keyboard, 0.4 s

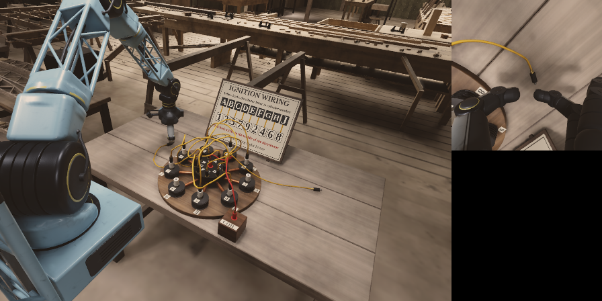R -228 698 1115, -2 100 9, -22 -10 97, 24, tips 0 -24 158, 30 122 159, 0 23 160, -30 125 157. Base. Camera 1621, 3 56 83, 100 -6 0

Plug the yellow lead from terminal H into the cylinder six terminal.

> a5 f12 w4 q5 x1
